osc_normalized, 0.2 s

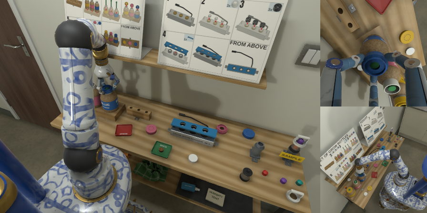R 473 199 171, 0 2 -100, -49 87 1, 50, tips 0 -30 145, 30 18 145, -29 17 146. Base. Camera -171 -342 747, 70 27 -66, 36 -93 0

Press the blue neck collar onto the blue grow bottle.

[0.000, 0.000, 0.018, 0.000, 0.000, 0.000, 0.50, 0.000, -0.122, 0.062, 0.165, 0.098, 0.108, -0.168, 0.098, 0.114, 0.000, 0.000, 0.000]
